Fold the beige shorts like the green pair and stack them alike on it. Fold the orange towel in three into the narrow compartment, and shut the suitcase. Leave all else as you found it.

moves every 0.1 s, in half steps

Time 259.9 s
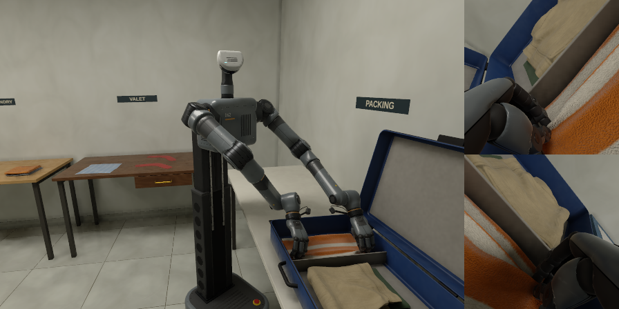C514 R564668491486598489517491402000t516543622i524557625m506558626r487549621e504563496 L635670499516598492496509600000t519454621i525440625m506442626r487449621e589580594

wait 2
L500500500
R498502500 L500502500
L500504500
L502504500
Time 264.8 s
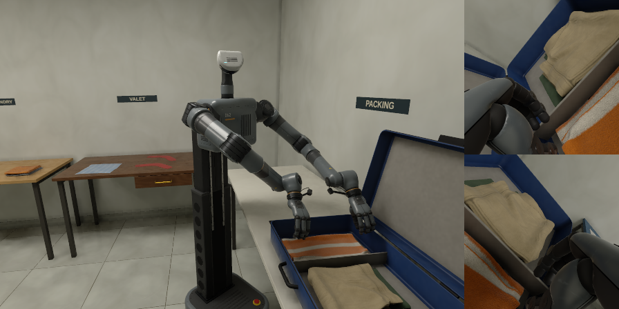C514 R566646495487598488517491402028t517525624i526569625m506569625r485569621e501553487 L633646503517598492496509600028t517476624i526431625m506431625r485431621e596578611

hold
hold
R501500498
hold
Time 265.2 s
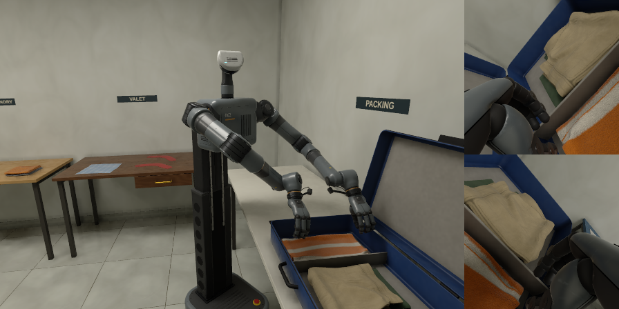C514 R566646495486598488517491402028t517525624i526569625m506569625r485569621e501553487 L633646503516598492496509600028t517476624i526431625m506431625r485431621e596577612

hold
R494484500500496500500 L495480514495496503500
R489468499500492498500 L488458528490492511500
R486452495499490496500e482462471 L486442541486490516500
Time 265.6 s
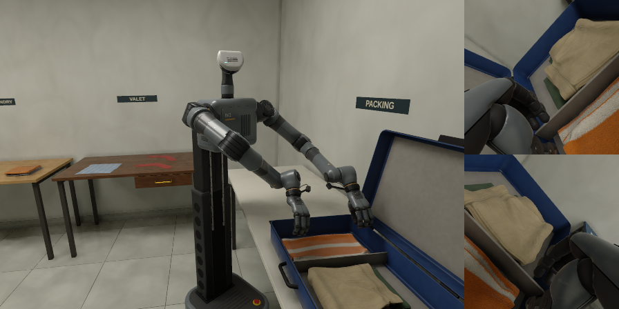C514 R565642495488598488520491403028t517525624i526569625m506569625r485569621e499551485 L631640506512599488492513599028t517476624i526431625m506431625r485431621e596577617

R483448496499488496500e478456469 L483434548482488519500
R480454495500486498500e472462470 L486434551480486519500
R480464493501486498500e470466472 L489436552479484522500
R481476488501486496500 L492446551479484524500
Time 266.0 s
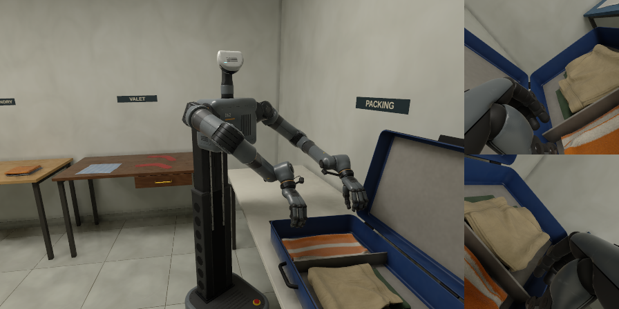C514 R561632493492599487530490405028t517525624i526569625m506569625r485569621e494542479 L629626517499596473478526594028t517476624i526431625m506431625r485431621e595574634

R479486489499486496500 L495454553479484524500t500502500i500498500m500497500r500498500
R477490491500484498500 L497460552479484524500
R478492493500484498500 L497464552477484524500t500502500i500497500r500498500
R477492491500486498500 L497466552477484522500t500503500i500497500m500497500r500497500
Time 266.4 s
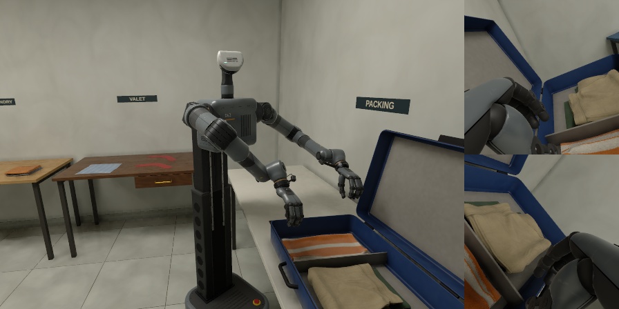C514 R556630491495599485540488409028t517525624i526569625m506569625r485569621e488538475 L628617528487589457462535585032t517478624i526429625m506428625r485428621e592569649

R475492492501486498500 L497468552479484522500m500498500e482462558
R475492490501486498500 L498472550479484522500t500504500i500496500m500496500r500496500
R477494489500488498500 L500474548479484524500i500498500m500498500r500498500
R477496489500488498500 L500476548479484524500t500505500i500495500m500496500r500496500e482462544
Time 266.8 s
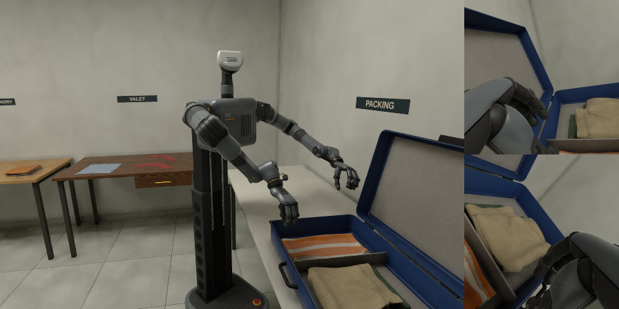C514 R551628489499599485549488414028t517525624i526569625m506569625r485569621e481535472 L628611538479578441446541574040t517481623i526425625m506425625r485425621e588560661

R477496489501486498500 L499476546479486524500t500502500i500498500m500498500r500498500e469488539
R477496489501484498500 L501476543479486522500t500505500i500495500m500495500r500495500
R475496490500484498500 L500472541477484522500t500502500i500498500m500498500r500498500
R475498490500486498500e467484492 L502472539477484524500t500506500i500495500m500495500r500495500
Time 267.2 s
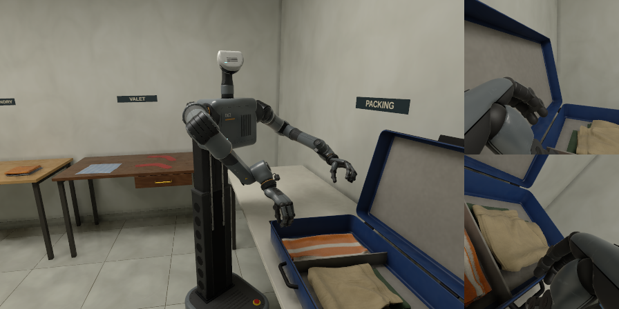C514 R546628487502599485558487420028t517525624i526569625m506569625r485569621e473531469 L628605548475563427431541559048t517485624i526421625m506421625r485421621e578563669

R477498489501486498500e467482494 L501472537479484524500t500502500i500498500m500499500r500498500
R476500487501484498500e459486494 L504472532479484524500t500506500i500495500m500495500r500494500
R476500487501484498500e449498494 L507472529477484522500t500502500i500498500m500498500r500498500
R476504487501484498500e445506495 L507474527477484522500t500506500i501495500m500494500r500495500
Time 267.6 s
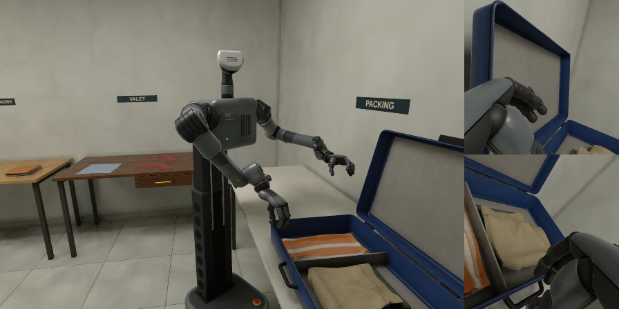C514 R541628485505599487567486427028t517525624i526569625m506569625r485569621e464529468 L630598555475546415418537544056t517490624i527417625m506417625r484416621e565570672

R478500487501484496500e452502498 L511470526479484522500t500502500i500498500m500498500r500499500
R477502489501484496500e452502500 L515470527479484524500t500506500i501494500m500494500r499494500
R479504489501484498500e451504500 L521470528477484524500t500502500i500498500m500498500r500498500
R478506487501484498500e451504502 L525470527477484524500t500506500i501494500m500494500r499494500
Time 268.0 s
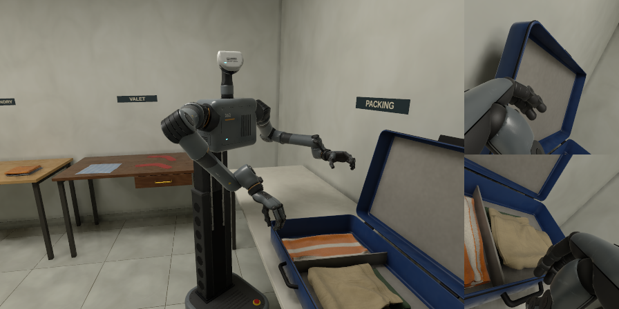C514 R537628482509599488575485436028t517525624i526569625m506569625r485569621e453529468 L633591560479527406408527528066t517494624i527412625m506412625r484412621e558573673

R478506487501484498500e452500506 L529470526477484522500t500502500i500498500m500498500r500498500
R478506487501482498500 L533470525477484522500t500506500i501495500m500495500r499494500
R478510487501482498500 L536470522477484522500t500503500i500498500m500498500r500497500
R478510487501482498500 L540470519479484522500t500506500i501495500m500494500r500495500
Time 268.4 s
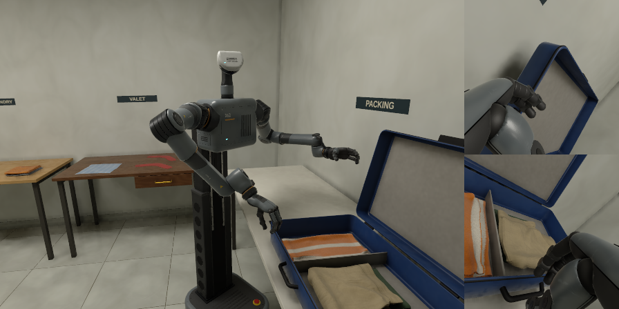C514 R532630479512599490583484446028t517525624i526569625m506569625r485569621e444529469 L641584565488508401402514513075t516500624i528408625m506408625r483407621e554575673

R476510487501482498500 L544470518479482522500t500502500i500497500m500497500r500498500
R478510485501480498500 L545468515479484522500t500505500i501495500m500495500r500495500
R478512485501480498500 L548468510479484522500t500503500
R475514484501478498500 L557466504481484521500t500505500i500495500m500495500r500495500
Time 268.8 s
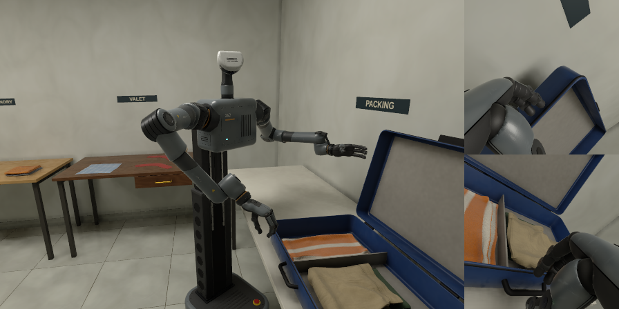C514 R527632477516598492589483459028t517525624i526569625m506569625r485569621e437529471 L652577569500491400400499500086t516505624i528402625m506402625r483402621e558573673

R476516486501478498500 L563466496481484521500
R478516485502478500500 L573468486482486519500
R480518487502478500500 L577470478486488516500
R485516489502478500500 L573474477487490514500
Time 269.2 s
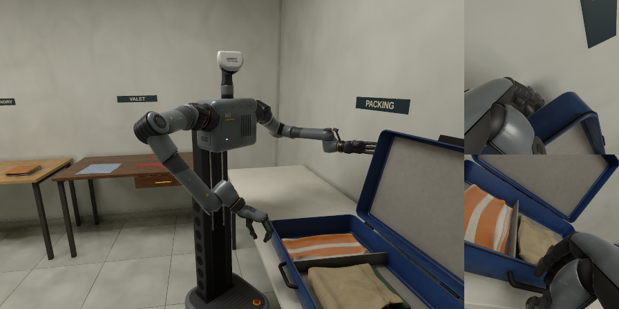C514 R523636474517598496595482474028t517525624i526569625m506569625r485569621e429531474 L668569565511479403401485492091t516507624i529399625m506399625r483400621e572566671

R483516490500484500500e472522513 L560480483490492511500
R487510491499492502500 L535488491496494507500
L512494497
hold
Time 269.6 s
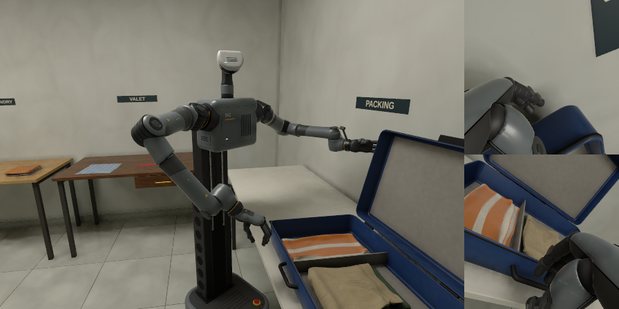C514 R521638472516599496596483480028t517525624i526569625m506569625r485569621e426534475 L674567563515476404402480490091t516507624i529399625m506399625r483400621e580562668

hold
hold
R500500500
hold
